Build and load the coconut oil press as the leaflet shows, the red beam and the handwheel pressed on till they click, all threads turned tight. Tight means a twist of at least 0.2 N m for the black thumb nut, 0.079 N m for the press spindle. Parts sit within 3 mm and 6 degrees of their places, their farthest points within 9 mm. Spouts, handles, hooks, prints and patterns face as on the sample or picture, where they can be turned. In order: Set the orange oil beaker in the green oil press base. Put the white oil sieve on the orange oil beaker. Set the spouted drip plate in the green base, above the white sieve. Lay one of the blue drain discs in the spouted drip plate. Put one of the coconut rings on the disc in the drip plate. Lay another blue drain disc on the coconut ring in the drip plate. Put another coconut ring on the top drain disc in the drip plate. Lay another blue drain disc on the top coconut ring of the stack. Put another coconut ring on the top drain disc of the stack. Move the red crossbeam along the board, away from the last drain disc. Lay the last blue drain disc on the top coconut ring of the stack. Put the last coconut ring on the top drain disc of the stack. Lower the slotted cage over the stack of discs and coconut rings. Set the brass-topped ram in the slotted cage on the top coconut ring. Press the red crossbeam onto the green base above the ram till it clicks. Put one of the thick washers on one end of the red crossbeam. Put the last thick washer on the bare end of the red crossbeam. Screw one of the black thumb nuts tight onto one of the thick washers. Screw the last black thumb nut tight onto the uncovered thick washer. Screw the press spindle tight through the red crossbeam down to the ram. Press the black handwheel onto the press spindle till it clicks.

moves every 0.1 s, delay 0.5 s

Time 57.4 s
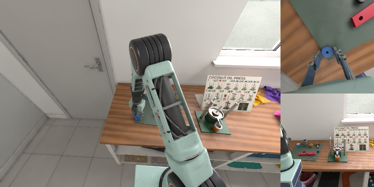C545 R494673365500600501591500459045e506528319

R500485499
R503478498
R509474497
R522472494
R536472489
R547472486
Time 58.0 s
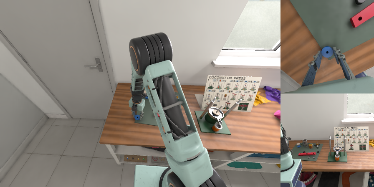C545 R494670365500600501591500459045e506526317

R553473484
R556476484
R557478484499501499500
R558479485
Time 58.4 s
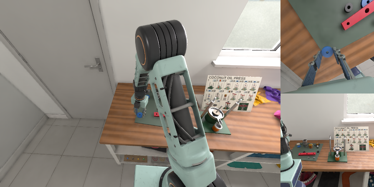C545 R503658362500600501591501459045e513517310

R558480486499501499500
R558482487499502499500
R559483488
R560483488500502500500
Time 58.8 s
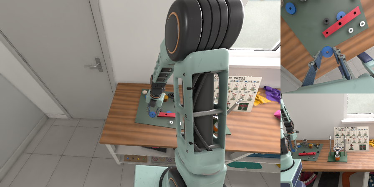C545 R527647355500600501591501459045e527508300

R560483489500502500500
R560484490500502499500
R561485492500502499500
R561486494500502499500
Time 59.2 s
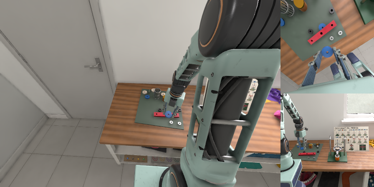C545 R553639349500600501590500457045e537504292

R561487496
R561488498499501499500
R562489501500502499500e520512517
R563491506
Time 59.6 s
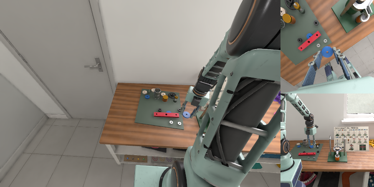C545 R579631345500600501589501454045e545503289

R560494512
R554497518
R546501525
R533504530
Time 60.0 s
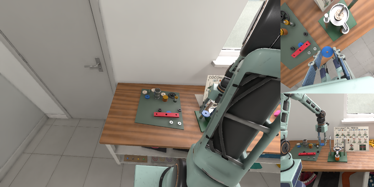C545 R606626344500600500588500452045e553506294

R522507531
R511506525
R505504516
R501502507
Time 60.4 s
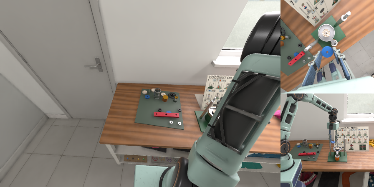C545 R630624351500600500588500452045e566516304

hold
hold
hold
hold
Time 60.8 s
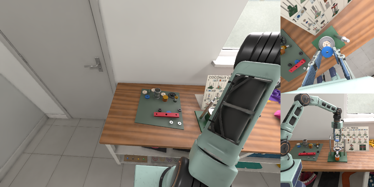C545 R636627361501600500588500452045e571524311

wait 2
R500503500
R501507500
R501509500
R500510500
R500516500
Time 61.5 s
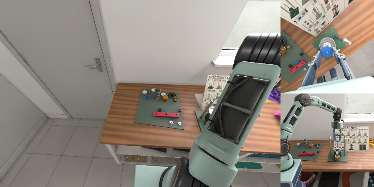C545 R636627362501600501588500452045e571524311

R500522500
R500526500
R499526500
R499525500
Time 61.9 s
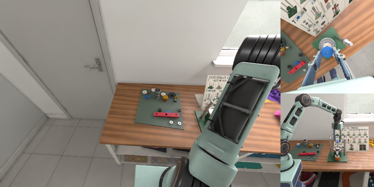C545 R636630362501600501588500452045e572526312

R500522500500500500500
R500516500
R500509500
R500504500
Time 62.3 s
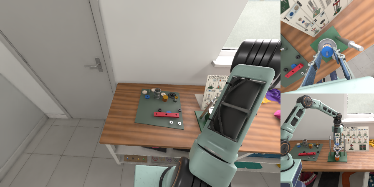C545 R636641362501600500588500452045e574530314

hold
R500500500
hold
R500500500500500500510
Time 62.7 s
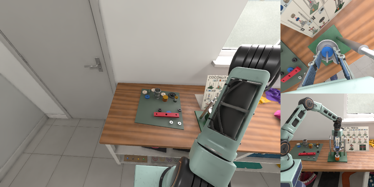C545 R636648362501600500588500452045e576533316

hold
hold
hold
R500499500
R500493500
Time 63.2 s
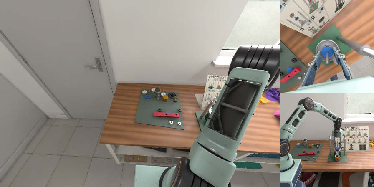C545 R636649362501600500588500452045e576533316

R500485500
R500475500
R499468500
R497465502
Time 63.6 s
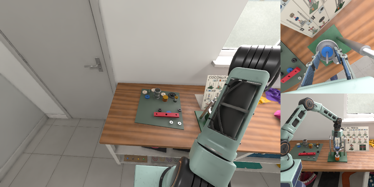C545 R636649362500600500588500452055e576533316

R494467505
R486473511
R477480518500501500500
R465488529
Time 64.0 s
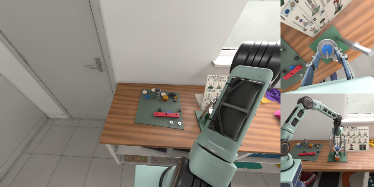C545 R636639362501600500588500452055e574529313

R457496535501502500497
R452504538501502499500
R451509538501502499500
R452513538502502500500
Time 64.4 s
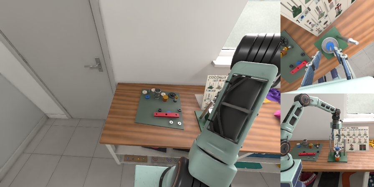C545 R630627367501600501587500451055e568524312

R453516538502502500500
R454517537502503499500
R454520536
R453522536501502500500
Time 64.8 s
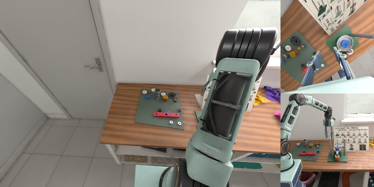C545 R610627383502600502586499449052e559524317

R454524536502503500500
R455526536502502499500e476526521
R457527535502502499500
R458530534502502499500
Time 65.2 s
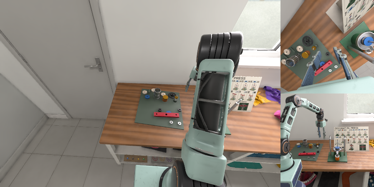C545 R590635399503600504584499446052e550530325

R461531531502502499500
R467530525
R476527519
R487521512
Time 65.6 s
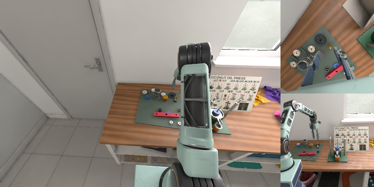C545 R570646414505600505582499443052e540541334

R495514505
R498507501
hold
hold
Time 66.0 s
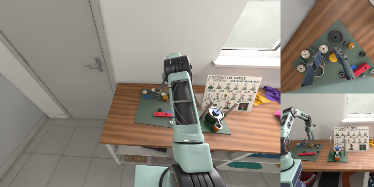C545 R556659425506600506581499441052e534556341

hold
R501500500500501500500
hold
hold
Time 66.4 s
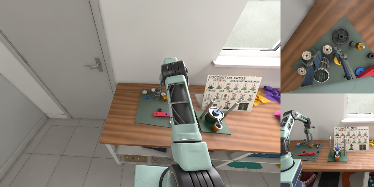C545 R554663427506600507581499441052e534559342

hold
R500505501
R501511501501500500500
R501517501
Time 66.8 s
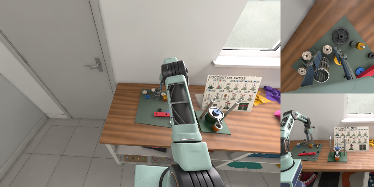C545 R554663427506600507581500441052e534559342

R501519501
R500515501
R500511500
hold
hold
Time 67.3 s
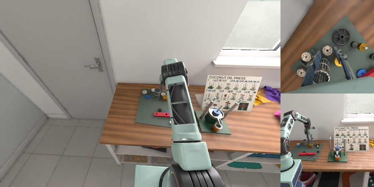C545 R554667427506600507581500441052e534561343

R499500500500500500490
hold
hold
hold
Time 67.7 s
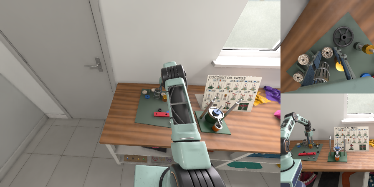C545 R554672427506600508581500441052e534565344

hold
hold
R501493500
R501484500
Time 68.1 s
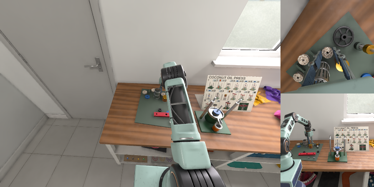C545 R554672427506600508581500441044e534565344

R502472499
R505463498
R514455495
R525454490
R536456486
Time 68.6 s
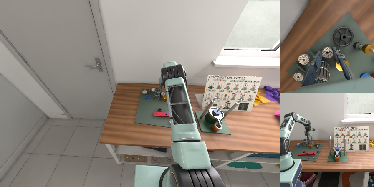C545 R554669427506600508580500441044e534563343

R543462482
R547467479
R550471475
R550476473
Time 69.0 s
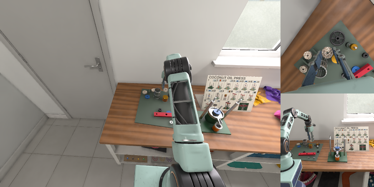C545 R560650425506600508581500441044e536551339

R552480471
R551484469
R550486467e519486485
R549488465e518487485
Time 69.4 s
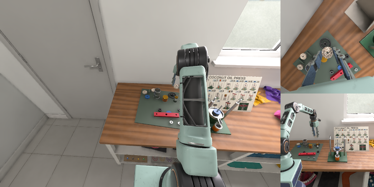C545 R580636416505600508581500441044e545539333

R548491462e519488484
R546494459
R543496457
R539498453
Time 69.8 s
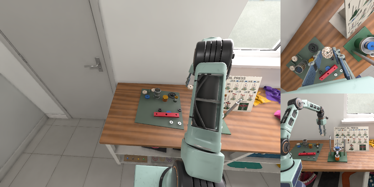C545 R602628403505600508580500441044e555532326

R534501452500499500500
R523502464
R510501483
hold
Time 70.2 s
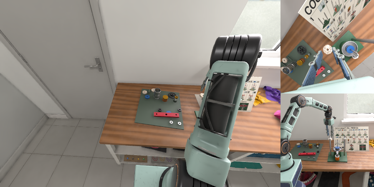C545 R623625385505600508580500441042e563527318

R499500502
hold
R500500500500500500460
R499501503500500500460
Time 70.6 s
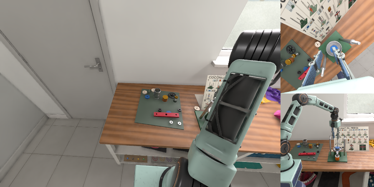C545 R633626370505600508581501441042e568523311

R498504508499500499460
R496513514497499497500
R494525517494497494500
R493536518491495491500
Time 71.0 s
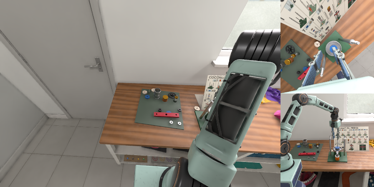C545 R633626370505600508581500441041e568523311

R492545518489494488500
R492549517488494487500
R492550514488494486500
R495545509490494487500
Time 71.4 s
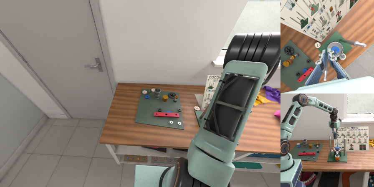C545 R631631375510599503582494443000e566527317

R496539506493495490500
R498529503496497493500
R499519501498498497500
R499510500
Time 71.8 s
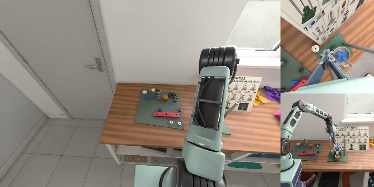C545 R628651382528595488583470454000e558543332

hold
hold
hold
hold
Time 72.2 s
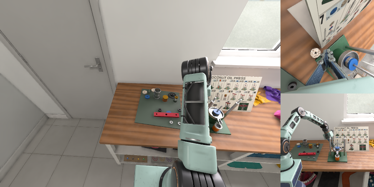C545 R627665384538591482582458461000e552555339

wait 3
R500500500500500499500
R500500501
hold
hold
R499502500500502500500
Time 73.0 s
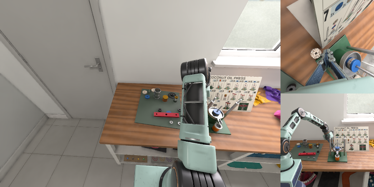C545 R627666384538591482582458461000e553555339

R499506500499505499500
R499509500499506498500
R499511499499505498500
R500510499
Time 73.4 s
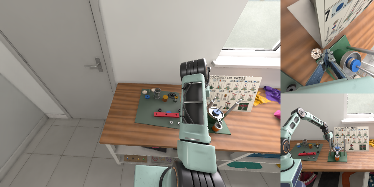C545 R627666384539590482582457461000e552555339

R500510499
R500508500500501500500
R499506501
R497504502
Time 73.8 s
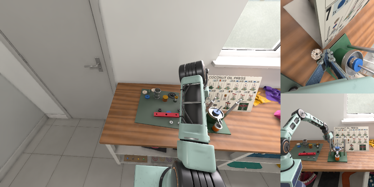C545 R626668384539589479578455456000e552560341

R494501504
R491500505
R491500506
R491500505
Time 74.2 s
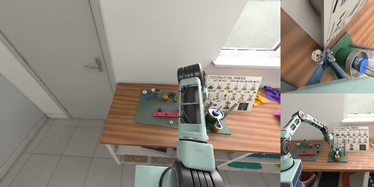C545 R626672384539589477577455455000e552563342

R490500506
R491500505
R493499504
R496495503501500501500
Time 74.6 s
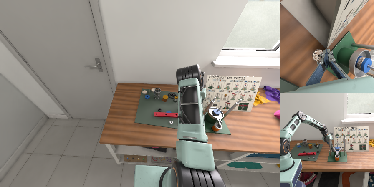C545 R623673386539589477577455455000e550564342

R497491502501500502500
R498491501502500505500
R498493501504500507500
R498494501505500508500
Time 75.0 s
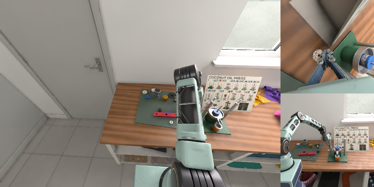C545 R620673388539589477577455455000e548564343

R497494502505500508500
R497494502505499508500
R497495502505500508540
R496496502505500508540
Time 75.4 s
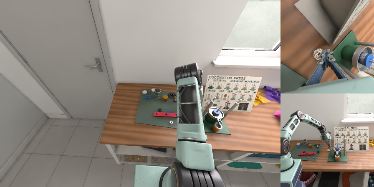C545 R618669389535591480579460454000e551559341

R496497502505500509540
R497496502504500509540
R496497502504500509540
R496498503505500508528
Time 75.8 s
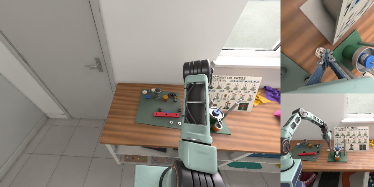C545 R617667390524596487583473452000e557553337

R496498503505500507500
R496499502504500506500
R495500502502500504500
R497500502501500502500
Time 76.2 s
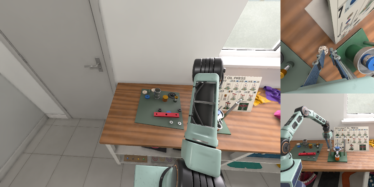C545 R615665390511599493586487450038e563550334

hold
hold
hold
hold
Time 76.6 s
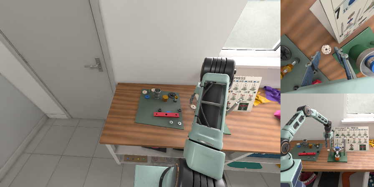C545 R614665391502600500587498450058e568549331

hold
hold
R500506500
R501512499
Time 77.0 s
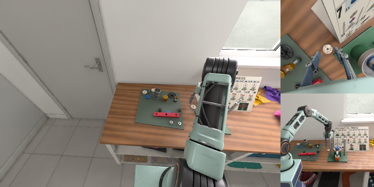C545 R613665392501600500587500450058e568549331

R501517499
R501518500
R500516500500499500500
R500511500
R500504500500500500500
R500501500
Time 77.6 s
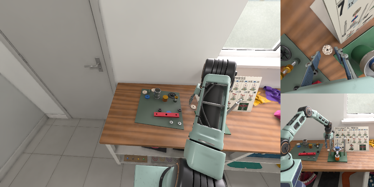C545 R613669392501600500587500450058e569551332

hold
R500500500500500500484
hold
hold
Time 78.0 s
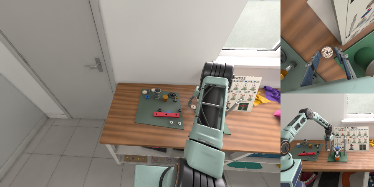C545 R613674392500600500587500450058e570555333

hold
hold
hold
R500493500
R500484500
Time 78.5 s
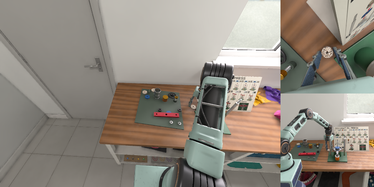C545 R613674392500600500587500450044e570555333

R501471499
R502460498
R506449494
R510444489
R517444482500499500500e498470481
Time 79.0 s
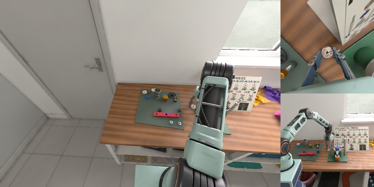C545 R613671392500600500587500450044e569553333

R521447476
R526452471499499501500
R529458467499499501500
R530468465
